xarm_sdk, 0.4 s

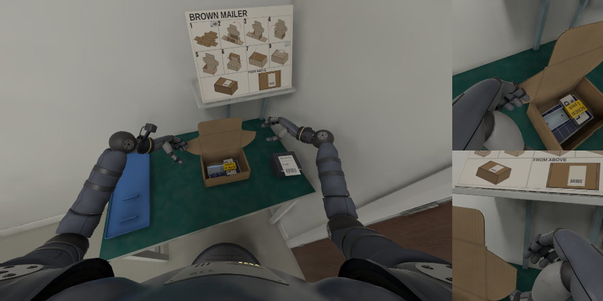R 622 -187 972, 16 72 -67, 85 24 47, 50, tips 15 14 125, 21 79 126, 4 79 125, -12 80 122, -28 82 109. L 508 182 956, -15 -64 -75, -98 2 18, 78, tips 15 0 124, 21 -93 125, 4 -93 125, -13 -94 122, -28 -95 107. Base. Head 0 52. Camera 125 0 1468, 62 0 -79, 0 -100 0
right.set_servo_cartesian([621.8, -187.3, 971.9, 145.4, -35.0, 127.5])
right.set_gripper_position(443)
right.move_thumb(15.4, 14.3, 124.6)
right.move_index(21.1, 79.3, 125.5)
right.move_middle(4.0, 79.3, 125.1)
right.move_ring(-12.5, 79.6, 121.6)
right.move_little(-27.5, 82.0, 109.2)
left.set_servo_cartesian([508.2, 182.2, 956.0, 166.4, -39.4, -82.5])
left.set_gripper_position(693)
left.move_thumb(14.5, 0.2, 124.4)
left.move_index(21.1, -93.3, 125.4)
left.move_middle(3.9, -93.0, 125.4)
left.move_ring(-12.8, -93.8, 121.6)
left.move_little(-27.6, -95.0, 107.0)
base.move(0.0, 0.0, 0.0)
head.move(0.0, 52.0)

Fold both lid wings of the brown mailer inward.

right.set_servo_cartesian([647.4, -174.7, 969.4, 163.6, -44.5, 113.0])
right.set_gripper_position(442)
right.move_thumb(15.5, 14.3, 124.6)
right.move_index(20.8, 79.6, 125.6)
right.move_ring(-12.5, 79.8, 121.6)
left.set_servo_cartesian([542.2, 212.7, 964.6, 167.1, -36.6, -66.9])
left.set_gripper_position(698)
left.move_thumb(14.6, 0.6, 124.3)
left.move_index(21.1, -93.5, 125.4)
left.move_middle(3.9, -93.2, 125.4)
left.move_ring(-12.8, -93.3, 121.6)
left.move_little(-27.3, -94.9, 106.9)
head.move(0.1, 51.9)
